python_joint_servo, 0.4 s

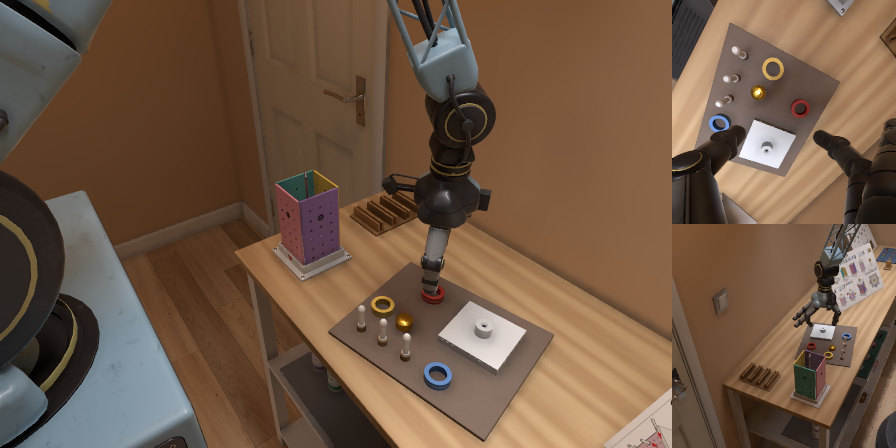R joints -26 45 -22 116 48 25 -69, 647 94 973, 6 6 -100, 83 56 8, 91, tips 0 -64 176, 30 125 157, 0 51 178, -30 125 157. Torso joints 684. Base. Camera 158 -308 1474, 46 68 -57, 81 -58 -3
arm.servo_j([-0.456, 0.786, -0.391, 2.029, 0.844, 0.431, -1.198])
arm.gripper.move(0.091)
arm.move_thumb(0.000, -0.064, 0.176)
arm.move_index(0.030, 0.125, 0.157)
arm.move_middle(0.000, 0.051, 0.178)
arm.move_ring(-0.030, 0.125, 0.157)
torso.move(0.684)
base.move(0.000, 0.000, 0.000)

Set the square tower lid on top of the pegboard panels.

arm.servo_j([-0.405, 0.933, -0.476, 1.928, 0.914, 0.495, -1.019])
arm.gripper.move(0.063)
arm.move_thumb(0.000, -0.050, 0.176)
arm.move_middle(0.000, 0.036, 0.178)
